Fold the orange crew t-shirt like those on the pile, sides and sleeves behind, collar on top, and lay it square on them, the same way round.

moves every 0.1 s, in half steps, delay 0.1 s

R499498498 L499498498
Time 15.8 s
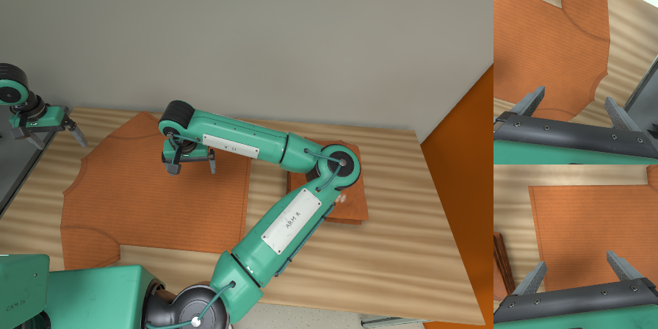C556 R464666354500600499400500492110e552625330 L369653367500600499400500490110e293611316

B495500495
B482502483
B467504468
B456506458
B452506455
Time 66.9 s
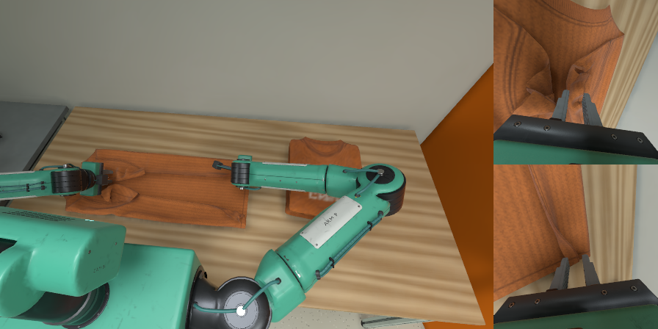C556 R504709385505584554510446583024e582632322 L375710377505584554510446584024e288641316

R500456469474518509500 L509454495474518511500
R500462471472520512500e500468494 L515458502472520512500
R498466471472520512500 L521462509472520512500
R497472476476518511500 L522470513476518511500
R499480482479514508500 L521478515481514507500e531470543
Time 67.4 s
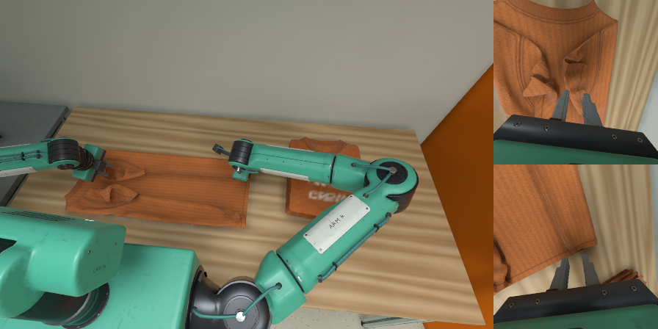C556 R503700377503595532529469590024e582625320 L379700378503595531530470591024e293633325

R499488490487510504500 L515486510488508503500e523482531
Le510494514
hold
hold
R501498498
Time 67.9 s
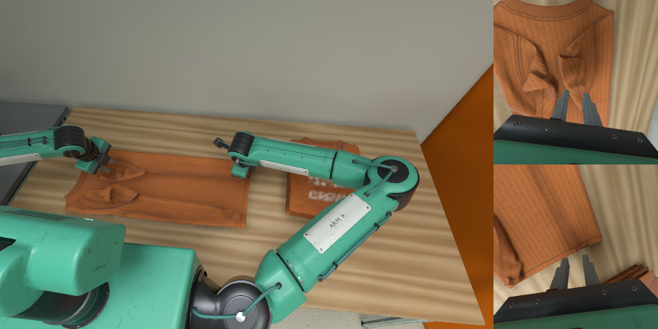C556 R503698376502597526534475591024e581624320 L380698380503597526533475591024e295630328

L500498500
hold
R502498499
hold
R501500498
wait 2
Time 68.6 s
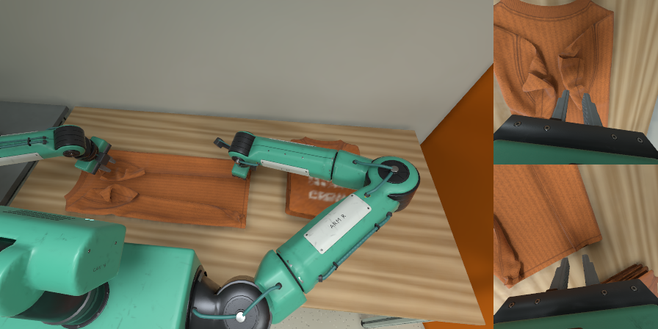C556 R503699376503597526534475591024e582624320 L380698380503597526533475591024e295630328

R500498494501502502522 L513498501499504502522
R501498487499506502500 L528498505499508502500
R500498484499510502500 L544498509499510502500
R498500478497514503500 L555496510499512502500
R496500472497516503500 L568496512497516503500
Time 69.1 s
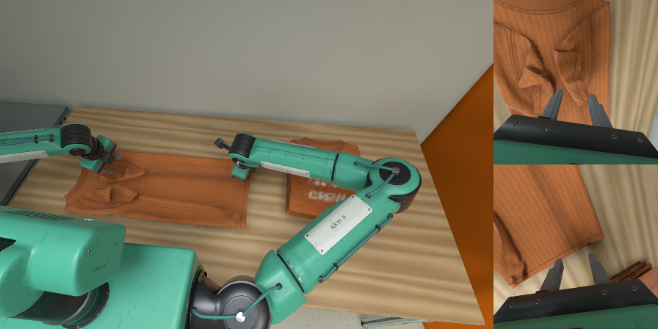C556 R503698374502597525539476589046e582624319 L387698381502597525539476589046e302629336

R498500469497518503500 L579496515497520503500e571482568
R497498466495522505500 L590496518495522504500
R496498462495526505500 L599496518495524505500
R496500462495526505500 L600496518495526505500
R496502462495526505500e499496498 L600498518495528504500
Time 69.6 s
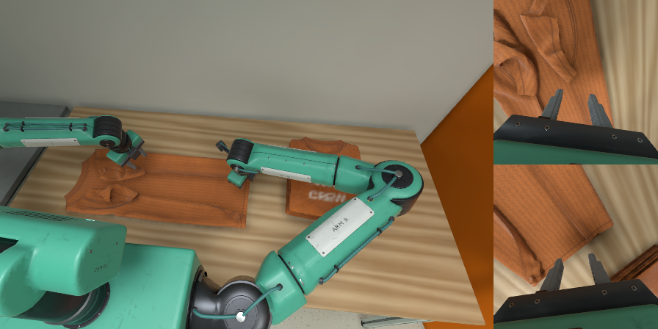C556 R502699365503598521557481580046e583625318 L411698386503598520557482580046e323625355

R496500462493528506500 L599498518495528504500
R494500462493528504500 L596496517497528505500e596494546
R494502464493526504500 L593498514497528505500e592496539
R495502466495526505500 L591498514495528504500e590502533
R495502468495528505500 L587498513495526504500
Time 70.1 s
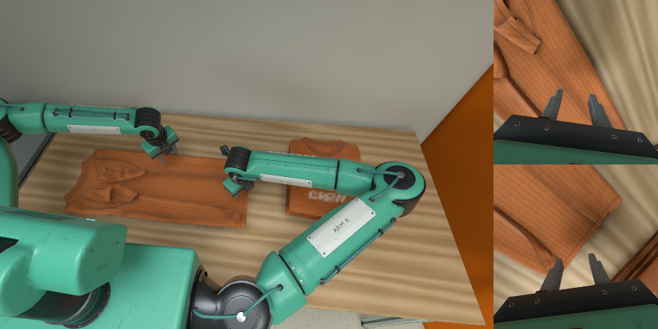C556 R501700356503599514576488564046e584625317 L437698391502599514577489563046e349625367

R493502469493528506500 L584498510495526504500
R494502471493528506500 L581498509495528505500
R494502472495526505500 L579498507497528505500
R495502474495526505500 L574498506497526503500e584508510
R494502477495526504500 L572500505495526504500e578508505
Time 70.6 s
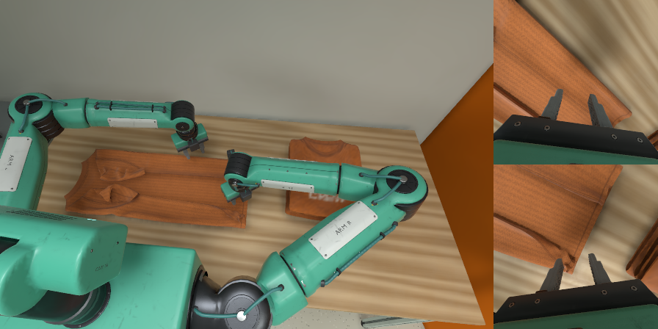C556 R500701348501600509590495543046e585627315 L460698394500600508591496542046e372627371

R494504477494524502500 L568502504497524503500e573512502
R494506479496522501500 L568504504498522501500e573518501
R494508479496520501500 L565508503498520499500e568518498
R495508481496520501500 L563512501498520499500
R495510481496520501500 L561516502498520501500
